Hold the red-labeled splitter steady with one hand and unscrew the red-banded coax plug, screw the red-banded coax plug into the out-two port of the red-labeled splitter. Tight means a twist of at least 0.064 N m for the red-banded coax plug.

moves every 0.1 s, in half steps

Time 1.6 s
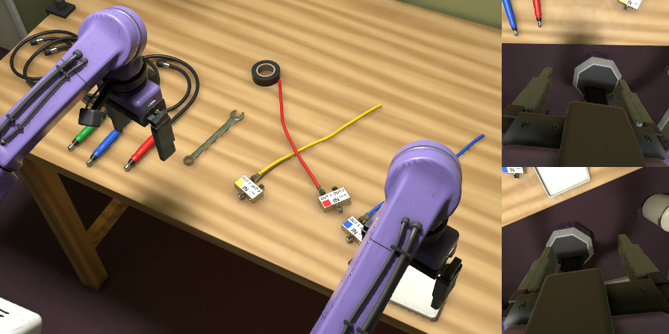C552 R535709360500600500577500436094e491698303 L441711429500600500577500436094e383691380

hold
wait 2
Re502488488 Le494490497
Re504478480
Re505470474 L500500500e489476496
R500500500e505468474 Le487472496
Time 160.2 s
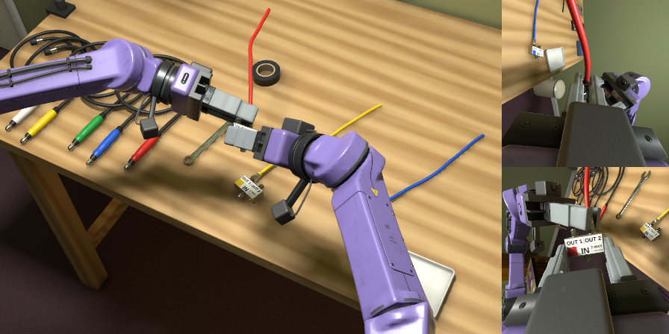C552 R482704420433542561566571524054e524679303 L486703430591530470518409463011e356690425

L500498502499522441500
L500498502497522440500
L500498502497522440500e534608490
L502496502497522440500
L502496502497522440500
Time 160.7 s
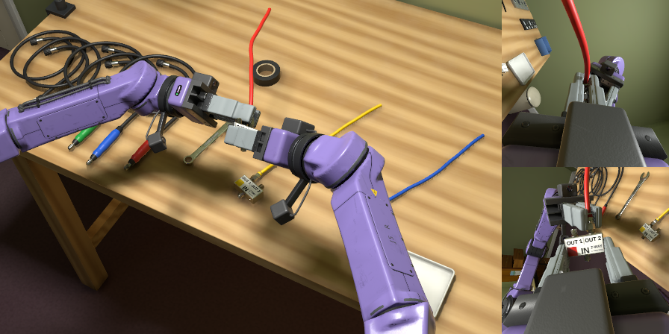C552 R482704421434542562567571523054e524678303 L487702430587485452467412467011e360712424

L502496502497522438500
L500496500497522438500
L498498500497522440500
L496498497497518449500
L496498497497512461500
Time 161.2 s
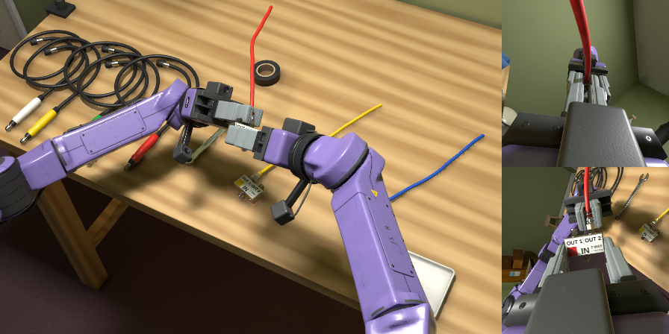C552 R482704421434542562567570523054e524678302 L486701430567454441432431476011e378725419

L496498497498508475500
hold
R498498500502498502500
hold
hold
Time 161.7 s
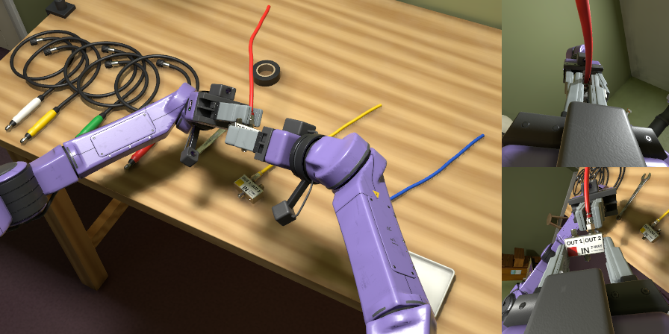C552 R482704420433541562566571525054e524679303 L486701430560447439424438479011e383727417

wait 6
L500498500500504490500
L500498500499508482500
L500498498498510475500
R500500498 L500498498498508477500
R500500498500498502500 L498498498499506484500
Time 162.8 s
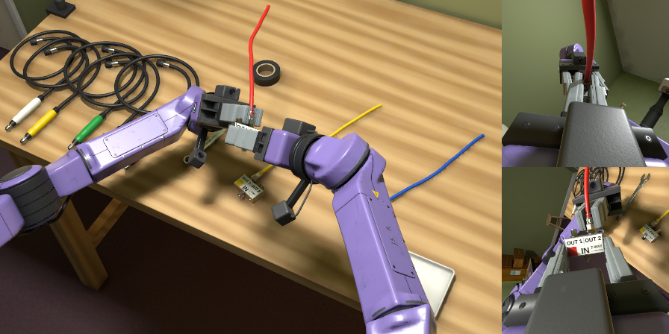C552 R482704420433541562566571524054e524679302 L486701429550441437417447484012e391727414

hold
hold
hold
hold
hold
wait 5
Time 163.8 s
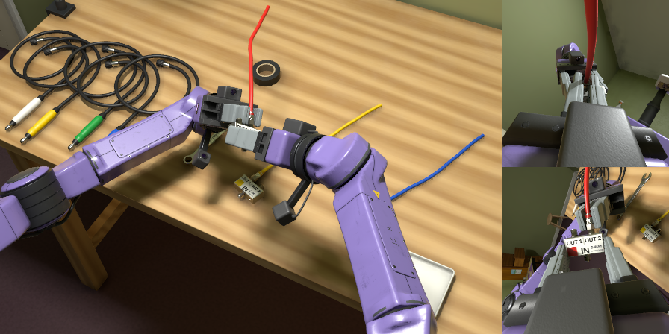C552 R482704420433541561566571525054e524679303 L486701429547439436415450485012e393726413

L500498498500500498510
L500498498500500498505
hold
hold
L498502502500500502500
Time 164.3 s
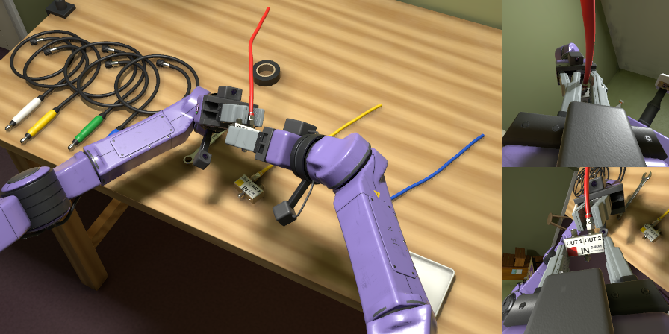C552 R482704420432541561566571525054e524679303 L486700429547439436414451484017e394726413

L492508509501498508500
L485514516499494514500
L480516521500492520500
L476516522501488527500e422496528
L472514521502486533500
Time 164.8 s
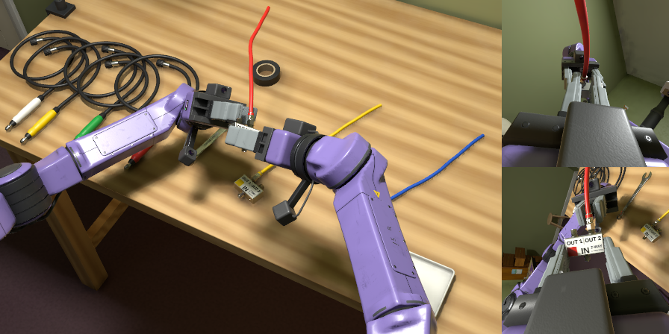C552 R482704420432541561566571525054e524679303 L483703433558446439423440480017e385727416

L470512521503484539500
R502500500499500496500 L465508522503484541500
R508504501497500493500 L460498527502484543500
R517506505496500487500 L450482540502484543500
R527512507493498480500 L440462552502482543500
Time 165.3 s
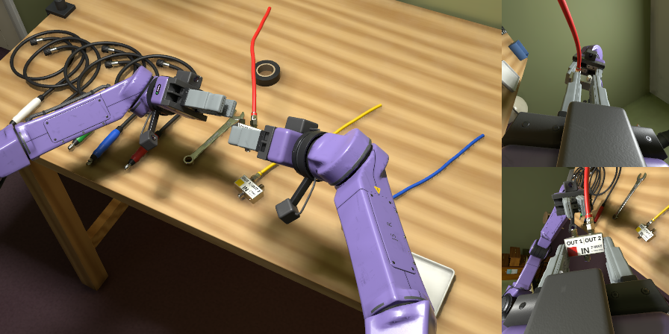C552 R484704421434545560569568524054e524678303 L474703439578468447448420471017e363720422

R543518512491496470500 L432448561502482543500
R552524516489496461500 L432444561503484541500
R562526517486496455500 L439448556502486535500
R566526518486496453500 L451458546501488529500
R566526518486496453500 L463468534502490523500
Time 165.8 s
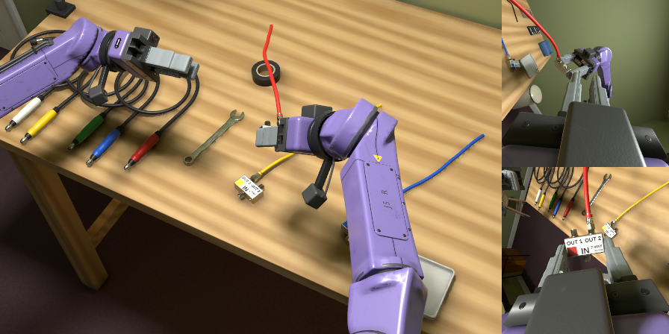C552 R496710424449568553585548521054e518672310 L461693451589491456474410466017e348706423

R566526518486496453500 L473478524501494516500
R566526516486496453500
R568524516484496454500 L493494507
R568528516484496454500
R566538518486496455500
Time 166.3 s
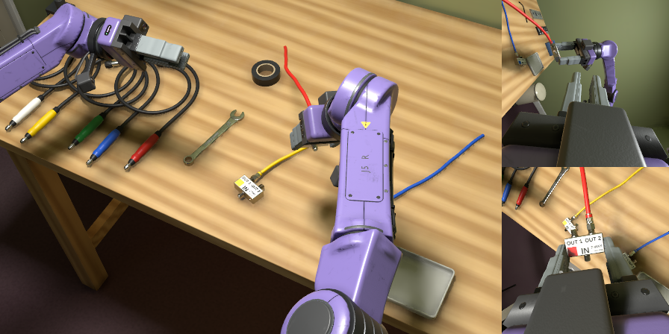C552 R510715428473586543596519521054e509669321 L459690453590497458480409465017e345702423

R560566517487494459500
R548596513490496466500 L500500498
R533622508494498477500
R518634503
R506640501
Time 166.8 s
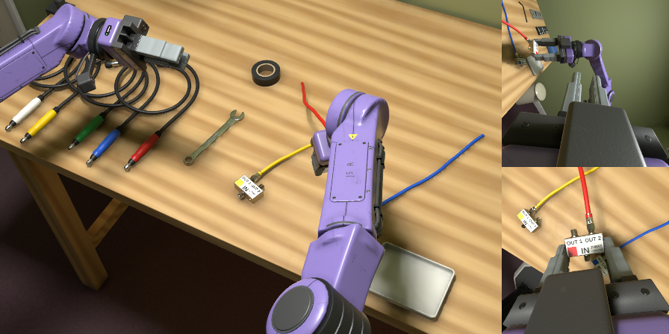C552 R519737430490592537597501522054e505676328 L459690453590496458480409465017e345702423

R500634500
R498618500
R498596500
R498572498
R498552498
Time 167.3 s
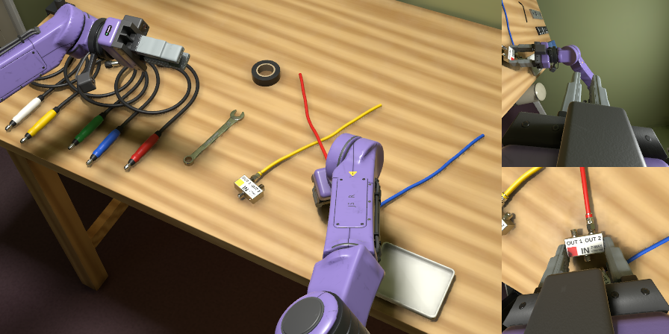C552 R518758430490592537597501522054e506688330 L459690453590496458480409465017e345702423

R500534498
R500520500
hold
hold
hold
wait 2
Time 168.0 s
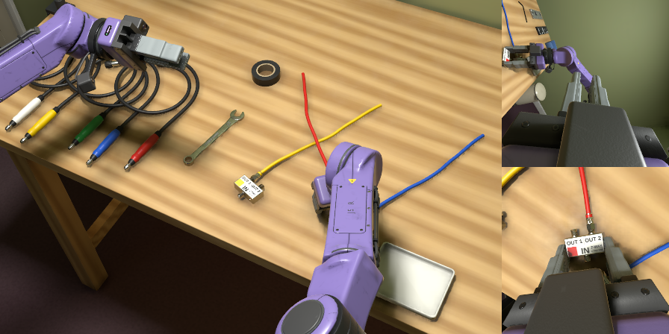C552 R518763430490592538597501522054e506691330 L459690453590496457480409465017e345702423

R500500500500500500518
hold
hold
hold
R500494498
R501476496
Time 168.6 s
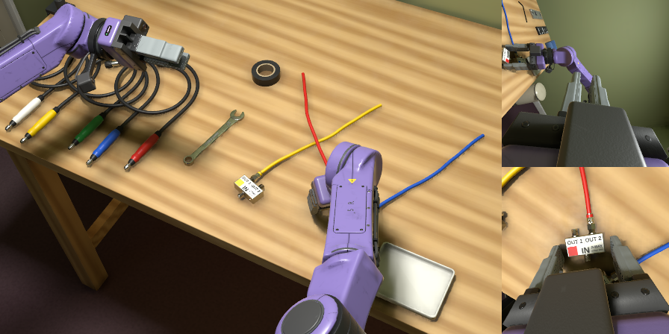C552 R518763430490592538597501522072e506691330 L459690453590496457480409465017e345702423

R503450494
R502422490
R502400488
R503388486e502432480
R503388486
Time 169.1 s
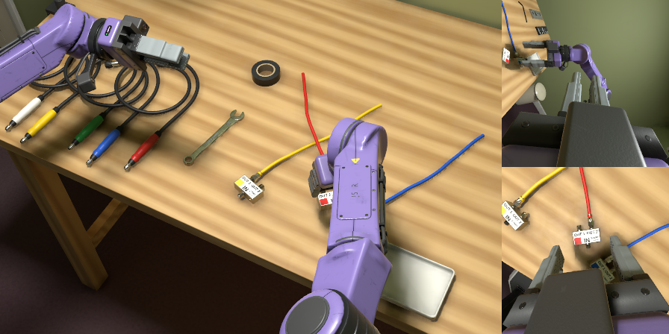C552 R519745428491592538598501522072e508681327 L459690453590496457480409465017e345702423

R502400488
R502420490
R503440494
R503458496
R500476498
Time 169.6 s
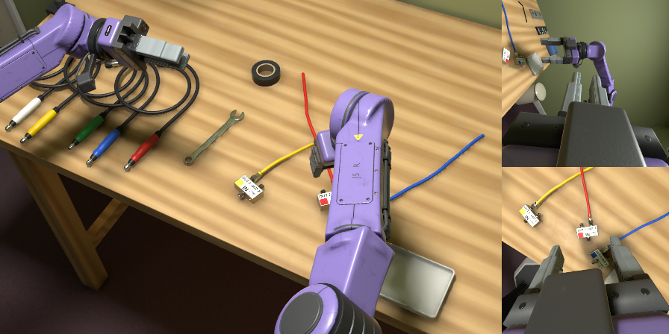C552 R520730426490592538598501522072e507672324 L459690453590496457480409465017e345703423

hold
hold
hold
hold
hold
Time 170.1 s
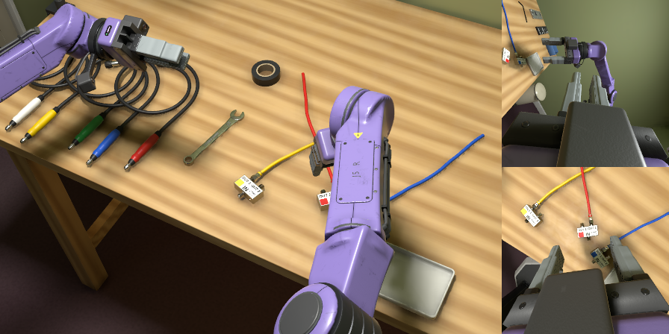C552 R519729426490592538597501522072e507671324 L459690453590496457480409465017e345703423

hold
hold
hold
hold
hold
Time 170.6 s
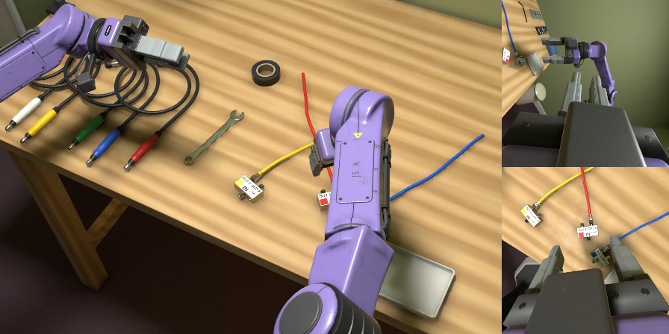C552 R519729426490592538597501522072e507672324 L459690453590496457480409465017e345703423

done
